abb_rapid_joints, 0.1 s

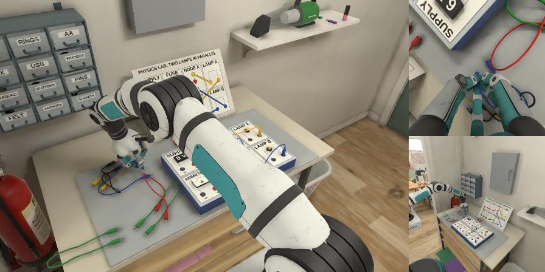R joints -10 67 57 -19 62 -65, 741 48 60, -3 -29 -96, 9 95 -29, 2, tips 0 -7 147, 13 2 147, 4 10 148, -4 8 147, -11 -3 148. Torso joints 729. Base. Camera -35 255 811, 66 -41 -63, -52 -85 1
MoveAbsJ [-9.9,67.0,57.2,-18.5,61.6,-64.9], vmax, fine, tool0;
g_MoveTo 2.4;
Set_thumb [0.0,-7.0,146.7];
Set_index [12.8,1.5,147.2];
Set_middle [4.5,10.5,147.6];
Set_ring [-4.2,8.1,146.7];
Set_little [-11.4,-2.6,147.9];
Set_torso [728.6];
Set_base [0.0,0.0,0.0];

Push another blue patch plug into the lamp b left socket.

MoveAbsJ [-8.5,65.9,58.9,-14.7,59.2,-67.9], vmax, fine, tool0;
g_MoveTo 0.0;
Set_thumb [0.0,7.0,140.5];
Set_index [6.9,5.1,143.3];
Set_middle [-0.9,-1.9,140.0];
Set_ring [3.8,-6.8,135.7];
Set_little [-5.7,-2.1,145.1];
Set_base [-0.1,-0.1,0.0];
